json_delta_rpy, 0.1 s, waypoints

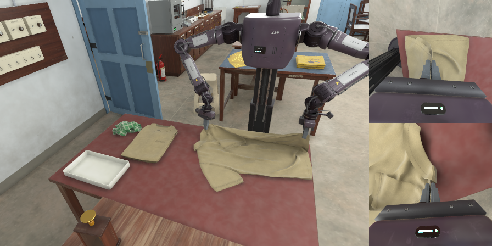R 282 -310 71, 19 1 -98, -32 -95 -7, 3. L 305 276 161, 1 0 -100, 100 3 1, 2. Base. Camera 1441 125 932, -74 -38 -55, -41 91 -7

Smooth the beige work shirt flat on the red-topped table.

{"right": {"position": {"x": 53.5, "y": 2.1, "z": 47.1}, "rotation": {"roll": 1.6, "pitch": -4.9, "yaw": -5.2}, "grip": 0.00}, "left": {"position": {"x": 46.6, "y": 1.8, "z": 47.7}, "rotation": {"roll": 0.3, "pitch": -4.2, "yaw": 0.0}}, "base": {"forward": 0.0, "left": -0.5, "turn_left": 0.0}}
